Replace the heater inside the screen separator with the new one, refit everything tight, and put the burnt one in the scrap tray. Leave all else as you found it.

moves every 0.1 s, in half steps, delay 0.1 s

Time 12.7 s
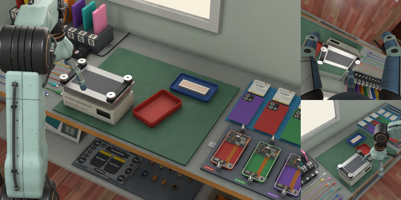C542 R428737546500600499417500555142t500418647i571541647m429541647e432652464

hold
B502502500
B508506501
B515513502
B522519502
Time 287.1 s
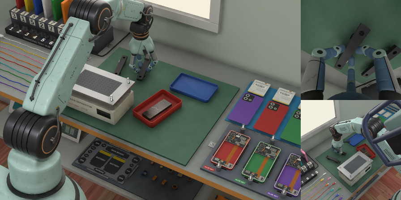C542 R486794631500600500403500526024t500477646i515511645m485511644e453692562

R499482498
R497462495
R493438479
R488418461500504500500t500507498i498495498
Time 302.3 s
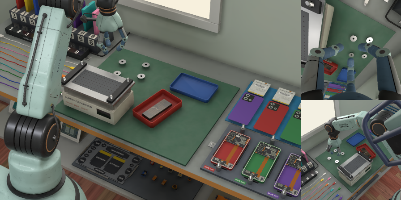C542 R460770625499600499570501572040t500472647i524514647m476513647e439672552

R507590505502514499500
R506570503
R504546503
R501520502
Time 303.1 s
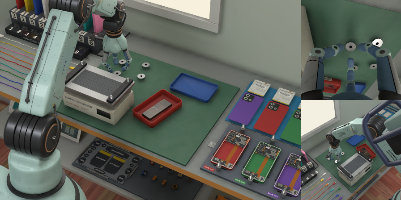C542 R462789627500600500577500563040t500472647i524514647m476513647e441679557

R497534499
R497538499
R500530500
R500516500
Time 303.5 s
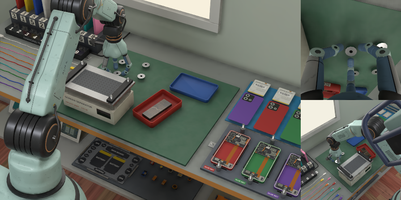C542 R462796627500600500577500563040t500472647i524514647m476513647e442683560

hold
hold
Rt500505500i496498500m505498500
hold
Rt500505500i496498500m505497500
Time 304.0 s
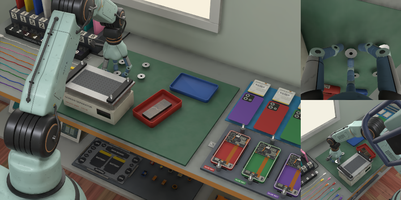C542 R462796627500600500577500563036t500474647i523513647m478513647e442683560

Rt500505500i496498500m505497500
Rt500505500i496498500m505497500
Rt500505500i496498500m505497500
Rt500501500i499500500m502499500
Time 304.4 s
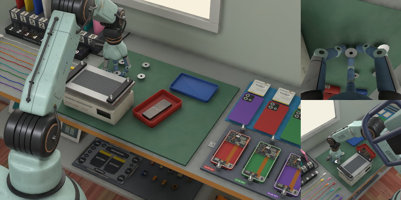C542 R462796627500600500577500563026t500479647i519511647m482511647e442683560

Rt500504498i495497498m506496497
Rt500507496i491495495m510494494
hold
R500498500m508494495
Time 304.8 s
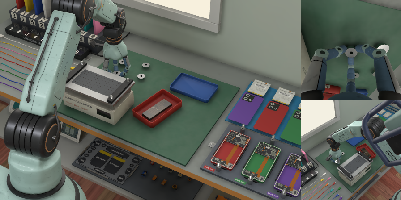C542 R462796627500600500577500563024t500480646i518510646m483510647e442683560

R500484500i492496497
R500464500t500505498i494497498m507495497
R499436498i495498498m506496497
R498412496500498500500
